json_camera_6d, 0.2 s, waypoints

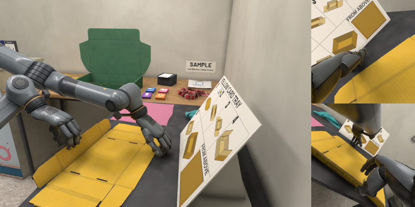R -291 126 695, 15 94 30, 94 -5 -32, 44, tips 16 16 124, 26 77 125, 6 77 124, -15 77 121. L -20 175 762, -10 92 37, -94 -20 26, 0, tips 67 -95 79, 27 -81 105, 6 -85 111, -16 -79 105. Base. Camera 444, 1 -93 -35
{"right": {"position": [-0.291, 0.126, 0.695], "rotation": [0.289, -0.331, 0.898, 0.945, -0.052, -0.323], "gripper": 0.044, "thumb": [0.016, 0.016, 0.124], "index": [0.026, 0.077, 0.125], "middle": [0.006, 0.077, 0.124], "ring": [-0.015, 0.077, 0.121]}, "left": {"position": [-0.020, 0.175, 0.762], "rotation": [-0.319, 0.323, -0.891, -0.943, -0.203, 0.264], "gripper": 0.000, "thumb": [0.067, -0.095, 0.079], "index": [0.027, -0.081, 0.105], "middle": [0.006, -0.085, 0.111], "ring": [-0.016, -0.079, 0.105]}, "base": [0.000, 0.000, 0.000]}

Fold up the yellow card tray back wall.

{"right": {"position": [-0.288, 0.146, 0.701], "rotation": [0.315, -0.326, 0.892, 0.937, -0.041, -0.346], "gripper": 0.044, "thumb": [0.016, 0.015, 0.124], "index": [0.026, 0.077, 0.125], "middle": [0.006, 0.077, 0.124], "ring": [-0.015, 0.077, 0.121]}, "left": {"position": [-0.020, 0.175, 0.762], "rotation": [-0.319, 0.323, -0.891, -0.943, -0.203, 0.264], "gripper": 0.000, "thumb": [0.066, -0.095, 0.079], "index": [0.027, -0.082, 0.105], "middle": [0.006, -0.085, 0.111], "ring": [-0.016, -0.079, 0.105]}, "base": [0.000, 0.000, 0.000]}
